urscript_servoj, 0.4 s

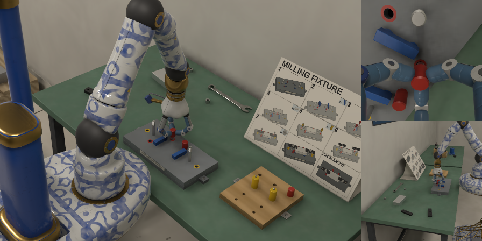R joints -7 27 9 123 -5 30 19, 423 99 54, -1 2 -100, 100 0 -1, 15, tips 0 -18 132, 13 7 132, -12 7 132. Torso joints 575. Base. Camera -577 -969 1196, 56 58 -60, 74 -67 4
servoj([-0.1185, 0.4747, 0.1524, 2.1541, -0.0901, 0.5210, 0.3369])
rq_move(229)
set_thumb([0.000, -0.018, 0.132])
set_index([0.013, 0.007, 0.132])
set_middle([-0.012, 0.007, 0.132])
set_torso([0.575])
set_base([0.000, 0.000, 0.0000])

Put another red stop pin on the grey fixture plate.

servoj([-0.1247, 0.5006, 0.1458, 2.1557, -0.0958, 0.4925, 0.3421])
rq_move(254)
set_thumb([0.000, -0.013, 0.129])
set_index([0.004, 0.002, 0.126])
set_middle([-0.004, 0.002, 0.126])
